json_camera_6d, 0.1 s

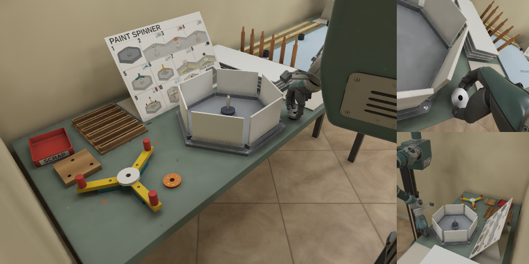R 321 -71 916, 4 81 59, -9 -59 80, 43, tips 15 16 124, 24 74 125, 7 76 126, -10 43 56, -22 41 51. Base. Camera 529, -5 -80 -60
{"arm": {"position": [0.321, -0.071, 0.916], "rotation": [-0.995, 0.086, -0.047, -0.089, -0.587, 0.805], "gripper": 0.043, "thumb": [0.015, 0.016, 0.124], "index": [0.024, 0.074, 0.125], "middle": [0.007, 0.076, 0.126], "ring": [-0.010, 0.043, 0.056], "little": [-0.022, 0.041, 0.051]}, "base": [0.000, 0.000, 0.000]}

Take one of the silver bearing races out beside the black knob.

{"arm": {"position": [0.319, -0.104, 0.892], "rotation": [-0.991, 0.107, -0.085, -0.132, -0.586, 0.799], "gripper": 0.056, "thumb": [0.015, 0.009, 0.124], "index": [0.024, 0.083, 0.125], "middle": [0.007, 0.084, 0.126], "ring": [-0.010, 0.041, 0.059], "little": [-0.021, 0.039, 0.053]}, "base": [0.000, 0.000, 0.000]}
